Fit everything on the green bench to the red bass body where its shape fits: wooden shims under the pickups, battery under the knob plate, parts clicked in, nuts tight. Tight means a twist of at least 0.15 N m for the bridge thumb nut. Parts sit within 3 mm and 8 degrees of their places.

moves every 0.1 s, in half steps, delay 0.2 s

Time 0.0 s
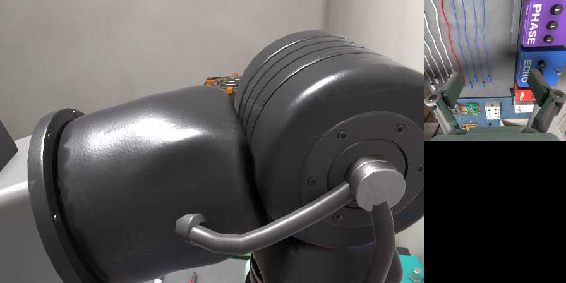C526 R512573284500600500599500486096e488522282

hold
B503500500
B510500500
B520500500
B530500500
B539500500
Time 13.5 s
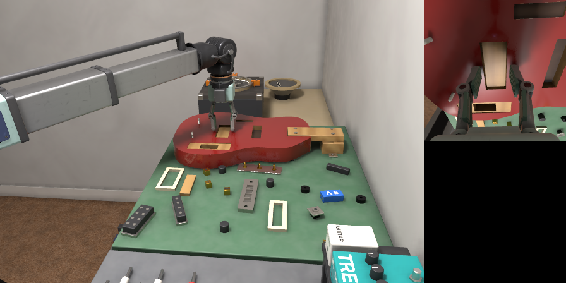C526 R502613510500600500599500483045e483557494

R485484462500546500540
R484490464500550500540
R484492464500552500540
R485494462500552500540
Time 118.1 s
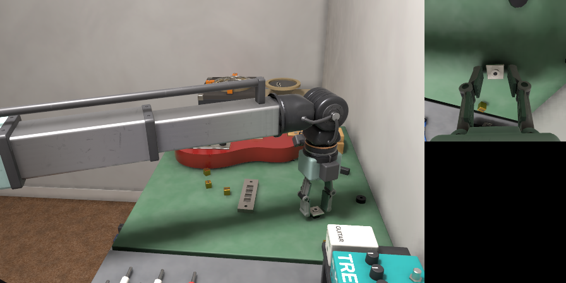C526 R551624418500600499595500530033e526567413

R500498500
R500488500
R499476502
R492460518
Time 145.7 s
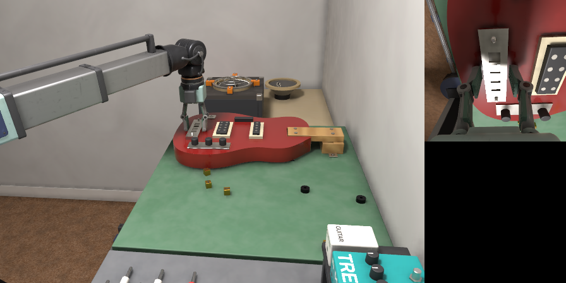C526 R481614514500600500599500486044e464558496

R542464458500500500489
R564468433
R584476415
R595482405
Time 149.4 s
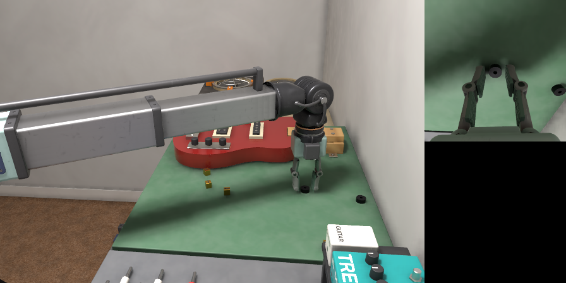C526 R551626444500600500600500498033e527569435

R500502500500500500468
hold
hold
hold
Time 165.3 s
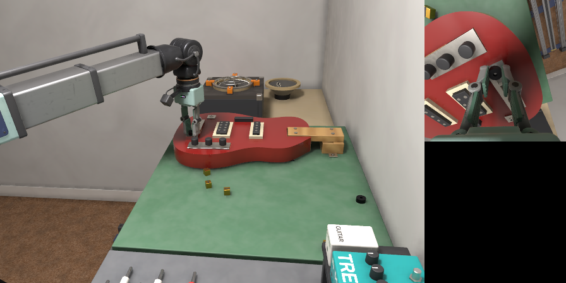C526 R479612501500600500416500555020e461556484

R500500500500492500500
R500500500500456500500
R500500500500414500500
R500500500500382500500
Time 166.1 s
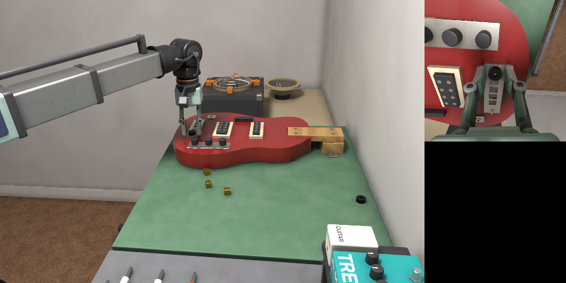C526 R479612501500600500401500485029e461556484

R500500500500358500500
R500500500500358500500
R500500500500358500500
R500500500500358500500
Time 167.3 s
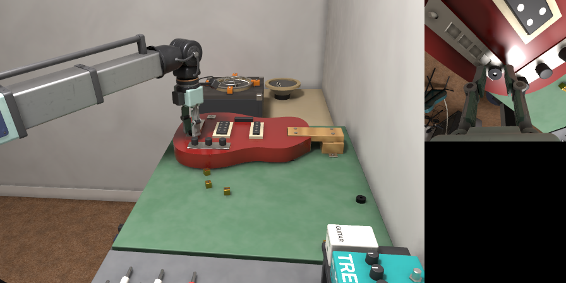C526 R479612501500600500579500439029e461556484

R500500500500358500500
R500500500500358500500
R500500500500360500500
R500500500500360500500
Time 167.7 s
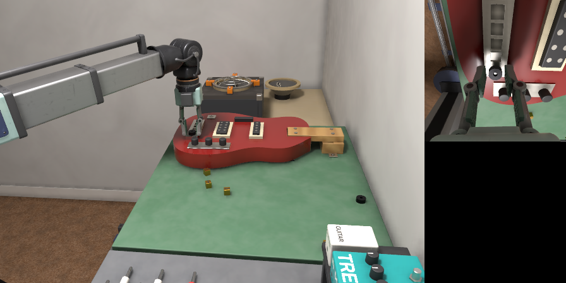C526 R479612501500600500599500512029e461556484

R500500500500358500500
R500500500500358500500
R500500500500358500500
R500500500500358500500
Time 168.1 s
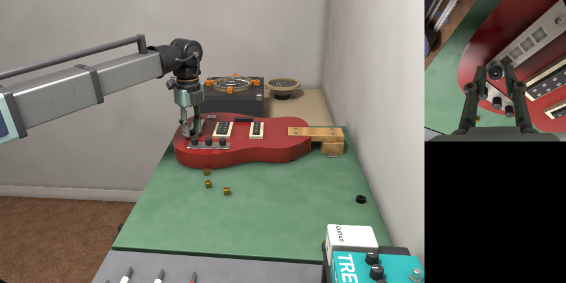C526 R479612501500600500562500578029e461556484

R500500500500358500500
R500500500500358500500
R500500500500366500500
R500500500500402500500
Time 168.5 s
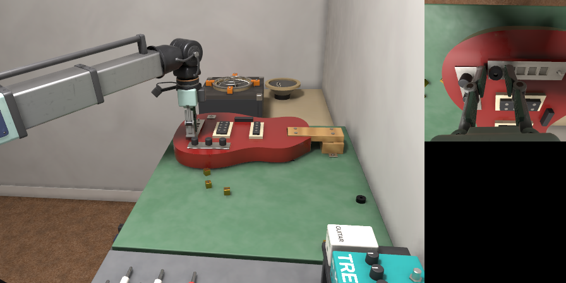C526 R479612501500600500490500599029e461556484

R500500500500444500500
R500500500500476500500
R500500500500492500470
hold
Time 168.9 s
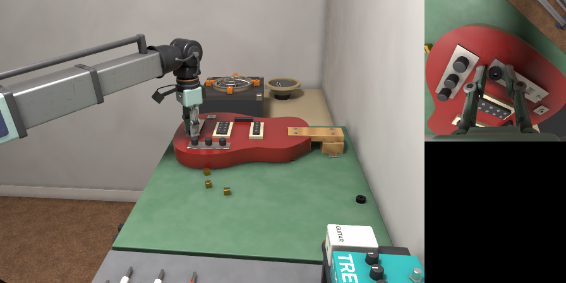C526 R479612501500600500449500586029e461556484

hold
hold
R501500498500508500500
R501500498500544500500
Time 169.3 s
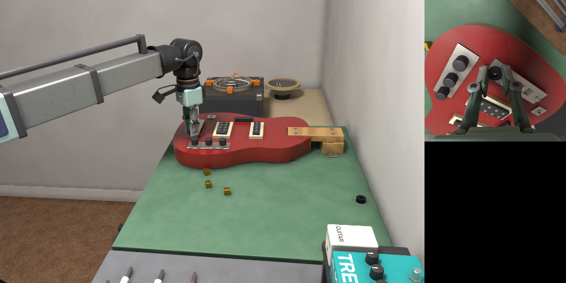C526 R479612501500600500448500586021e461556484

R501500498500584500500
R501500498500618500500
R501500498500634500500
R501500498500640500500
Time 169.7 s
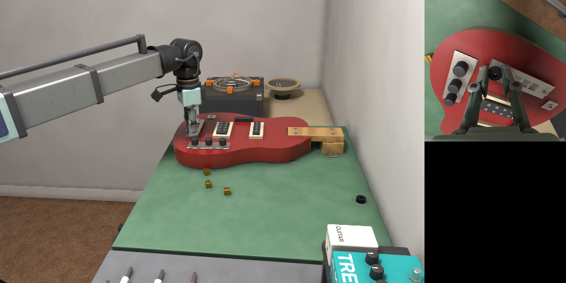C526 R479612501500600500481500598021e461556484

R501500498500642500500
R501500498500642500500
R501500498500642500500
R501500498500642500500
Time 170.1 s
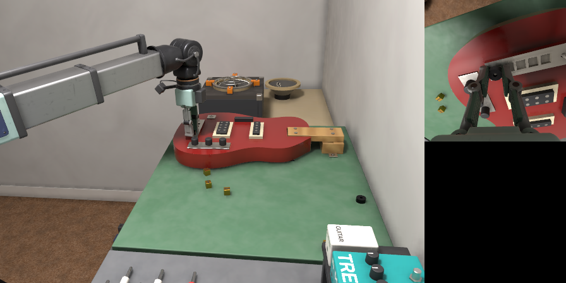C526 R479612501500600500554500584021e461556484

R501500498500642500500
R501500498500644500500
R501500498498644499500
R501500498498644499500
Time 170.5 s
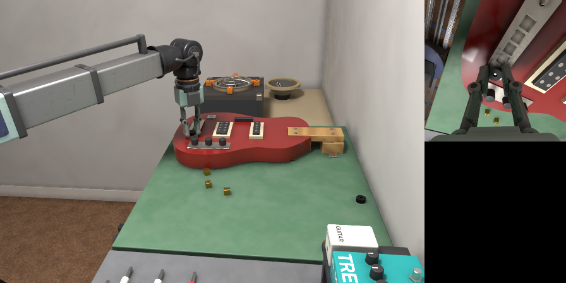C526 R479612501500600500598500522021e461556484

R499500497500642500500
R499500497500642500500
R499500497500642500500
R499500497500642500500
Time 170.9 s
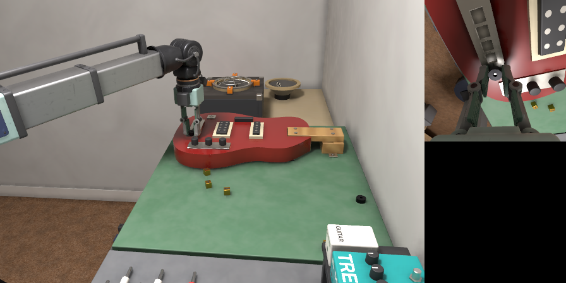C526 R479612501500600500585500447021e461556484

R499500497500642500500
R499500497500642500500
R499500497500642500500
R499500497500642500500
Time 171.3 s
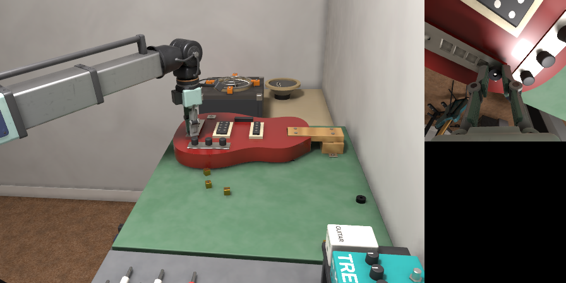C526 R479612501500600500523500403021e461556484

R498500499500642500500
R498500499500642500500
R498500499500642500500
R498500499500642500500
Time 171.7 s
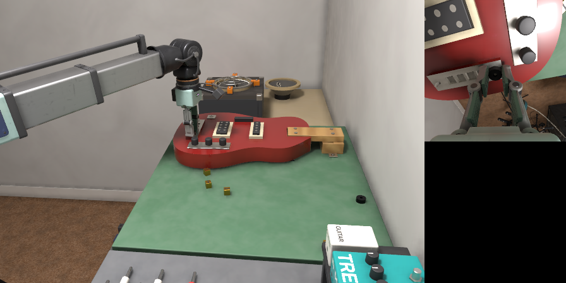C526 R479612501500600500448500414021e461556484

R498500499502642501500
R500500500500642500500
R500500500500642500500
R500500500500642500500
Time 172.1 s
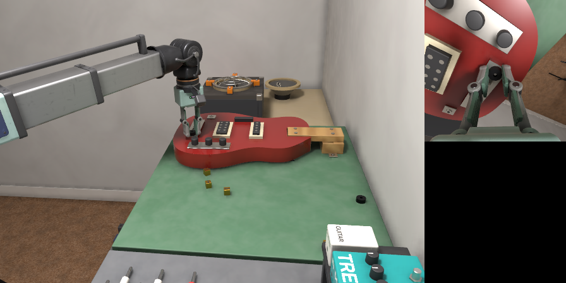C526 R479612501500600500403500475021e461556484

R500500500500636500500
R500500500500600500500
hold
hold
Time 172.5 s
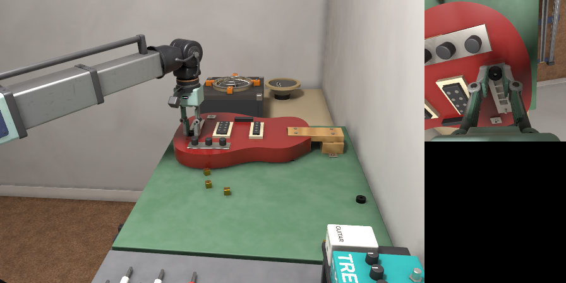C526 R479612501500600500411500546021e461557484

hold
hold
hold
R500500500500500500510
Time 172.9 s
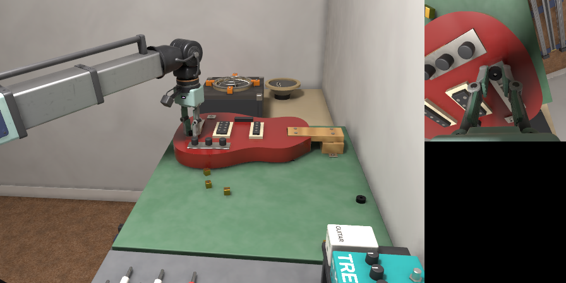C526 R479612501500600500416500554021e461557484

R500500500500500500509
hold
hold
R500500500500494500500
R500500500500458500500
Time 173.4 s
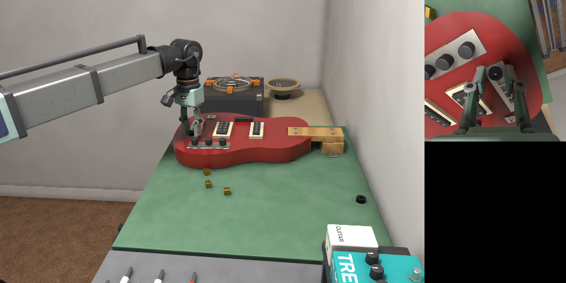C526 R479612501500600500416500554030e461557484

R500500500500416500500
R500500500500382500500
R500500500500366500500
R500500500500360500500
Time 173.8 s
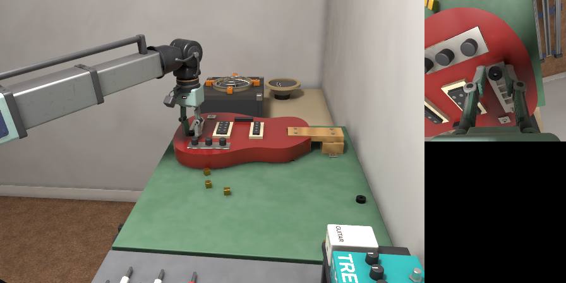C526 R479612501500600500405500531030e461557484

R500500500500358500500
R500500500500358500500
R500500500500358500500
R500500500500358500500
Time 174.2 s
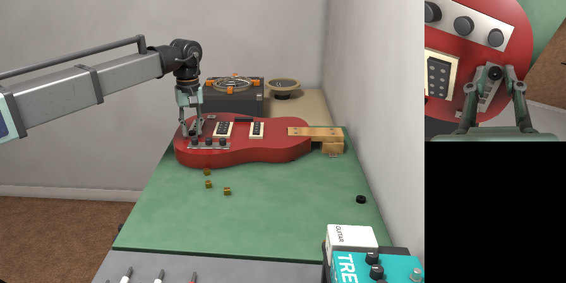C526 R479612501500600500410500457030e461557484

R500500500500358500500
R500500500500358500500
R500500500500360500500
R500500500500360500500
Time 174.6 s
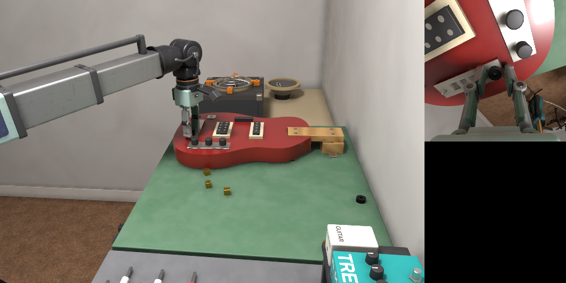C526 R479612501500600500466500406030e461557484

R500500500500358500500
R500500500500358500500
R500500500500358500500
R500500500498358499500
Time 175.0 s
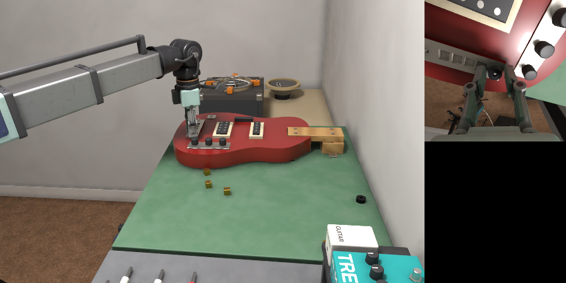C526 R479612501500600500541500409030e461557483

R500500500498358499500
R500500500498358499500
R500500500500358500500
R500500500500358500500
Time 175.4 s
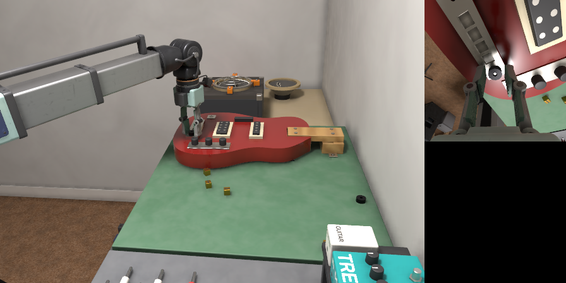C526 R479612501500600500593500464030e461557484

R500500500500358500500
R500500500500358500500
R500500500500358500500
R500500500500358500500
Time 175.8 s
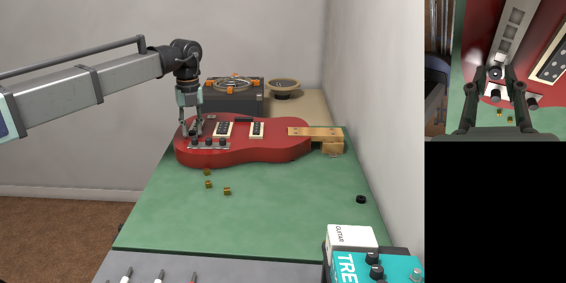C526 R479612501500600500587500549030e461557484

R500500500500358500500
R500500500500358500500
R500500500500358500500
R500500500500360500500
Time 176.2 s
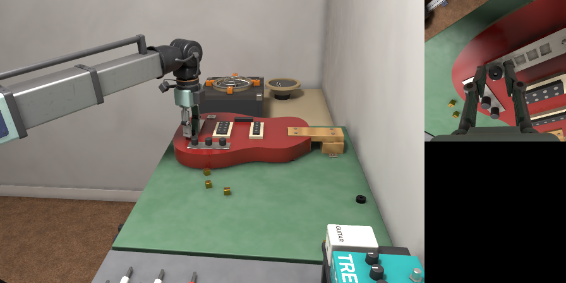C526 R479612501500600500537500593030e461557484

R500500500500366500500
R500500500500402500500
R500500500500442500500
hold
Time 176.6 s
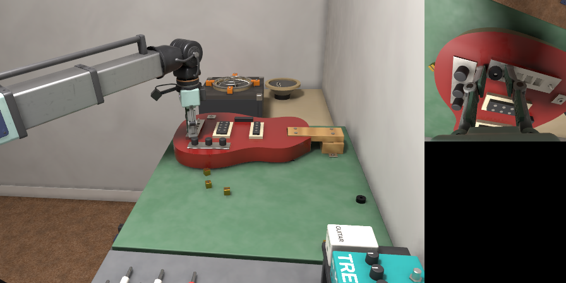C526 R479612501500600500463500593030e461557484

R500500500500492500470
hold
hold
hold
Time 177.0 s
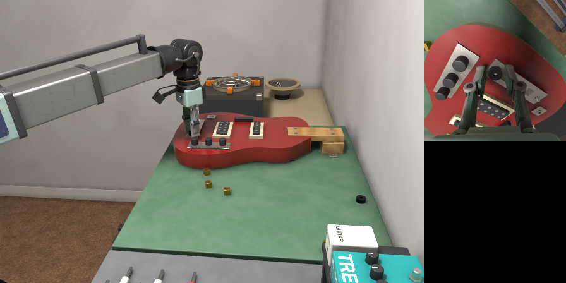C526 R479612501500600500448500586025e461557484

R501500498500508500500
R501500498500544500500
R501500498500586500500
R501502498500618500500
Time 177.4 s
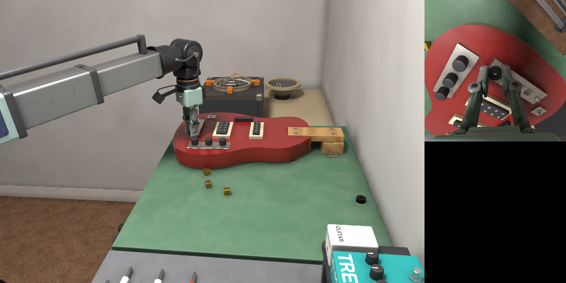C526 R479612501500600500450500587019e461557484

R500502500500634500500
R501502498500640500500
R501502498500642500500
R501502498500642500500
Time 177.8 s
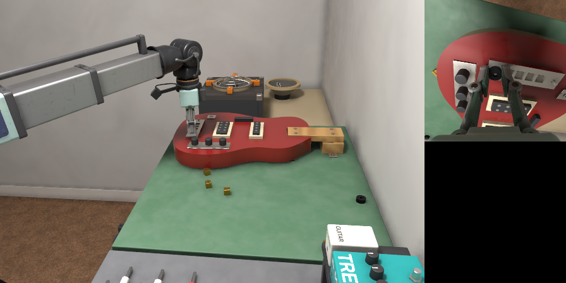C526 R479612501500600500509500600019e461557484

R501502498500642500500
R501502498500642500500
R501502498500642500500
R501502498500642500500
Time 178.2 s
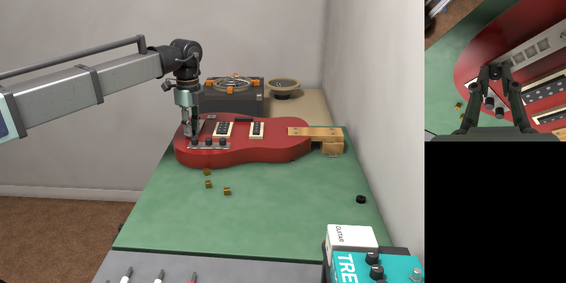C526 R479612501500600500576500565019e461557484

R501502498500642500500
R501502498500642500500
R501502498500642500500
R499502497500642500500
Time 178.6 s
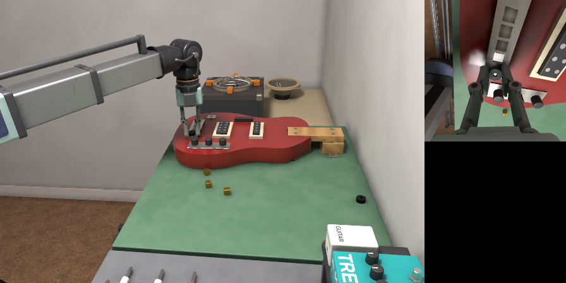C526 R479612501500600500600500492019e461557484

R499502497500642500500
R499502497500642500500
R499502497500642500500
R499502497500642500500
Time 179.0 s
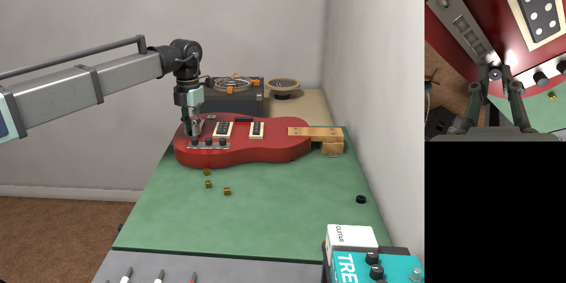C526 R479612501500600500566500425019e461557484

R499502497500642500500
R499502497500642500500
R499502497500642500500
R499502497500642500500
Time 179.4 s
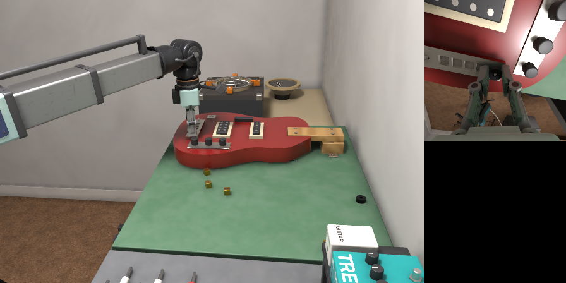C526 R479612501500600500494500400019e461557484

R498502499500642500500
R498502499500642500500
R500502500500642500500
R500502500500642500500
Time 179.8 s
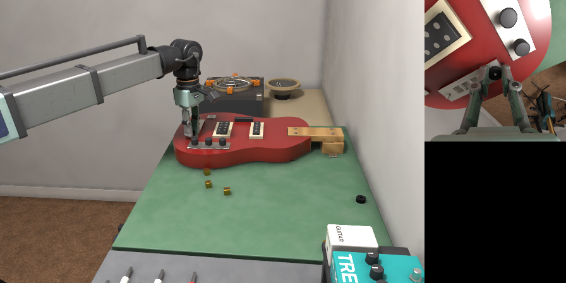C526 R479612501500600500426500433019e461557484

R500502500500642500500
R500502500500642500500
R500502500500634500500
R500502500500598500500
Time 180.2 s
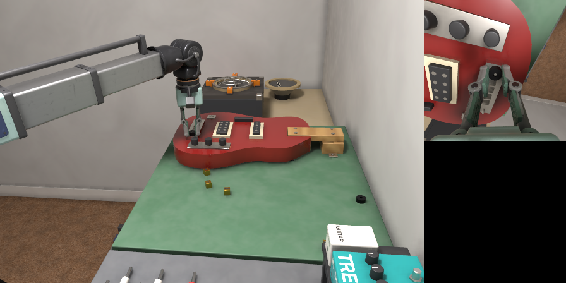C526 R479612501500600500400500504019e461557484

R500502500500556500500
hold
hold
hold
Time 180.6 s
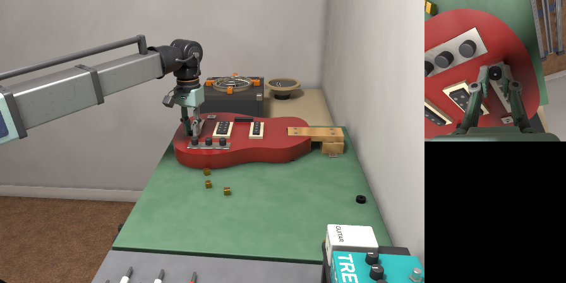C526 R479612501500600500415500553019e461557484

hold
R500502500500500500510
hold
hold
hold
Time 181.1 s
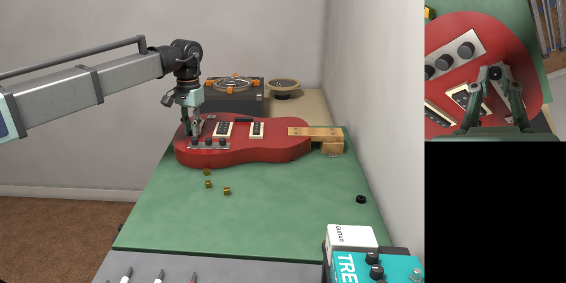C526 R479612501500600500416500555019e461557484

R500502500500492500500
R500502500500456500500
R500502500500414500500
R500502500500382500500
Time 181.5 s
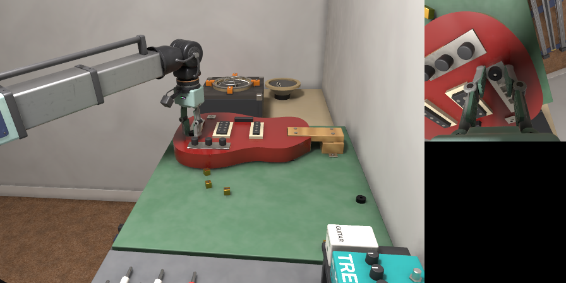C526 R479612501500600500415500553030e461557484

R500500500500366500500
R500500500500360500500
R500500500500358500500
R500502500500358500500
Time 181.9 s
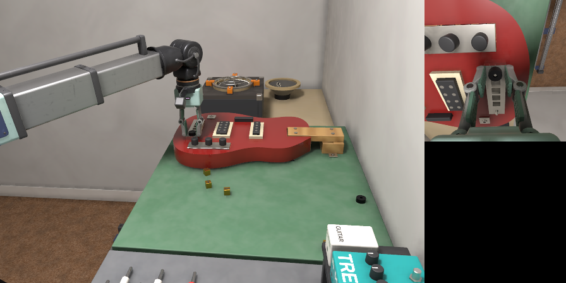C526 R479612501500600500400500494029e461557484

R500502500500358500500
R500502500500358500500
R500502500500358500500
R500502500500358500500
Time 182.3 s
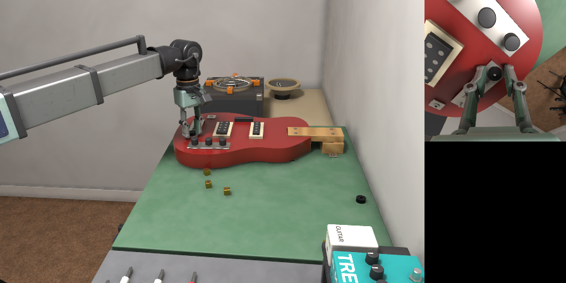C526 R479612501500600500433500426029e461557484

R500500500499358502500
R499502502499358502500
R499502502500358500500
R500502500500358500500
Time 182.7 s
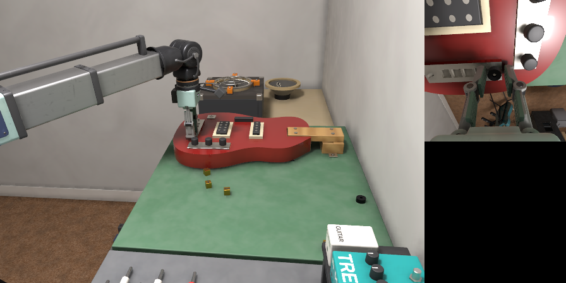C526 R479612501500600500504500400029e461557484

R500500500500358500500
R500500500498358499500
R500500500498358499500
R500500500500358500500
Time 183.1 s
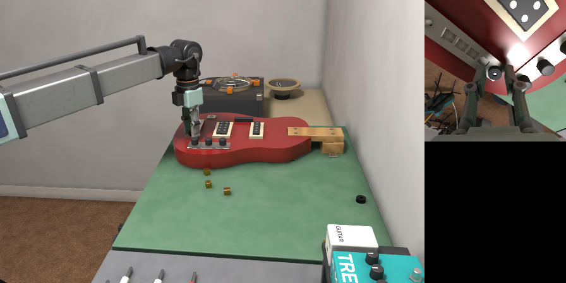C526 R479612501500600500573500432029e461557484

R500502500500358500500
R500502500500358500500
R500500500500358500500
R500500500500358500500
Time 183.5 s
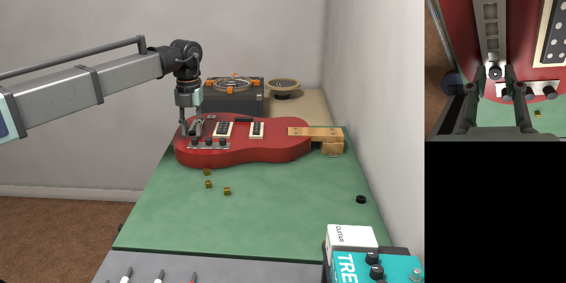C526 R479612501500600500600500502030e461557484

R500502500500358500500
R500502500500358500500
R500502500500358500500
R499502502500358500500
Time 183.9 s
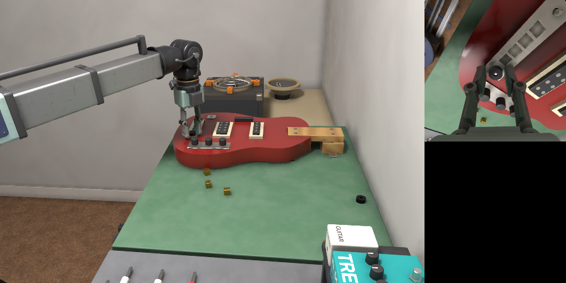C526 R479612501500600500570500572029e461557484

R499502502500358500500
R500502500500358500500
R500502500500366500500
R500500500500402500500
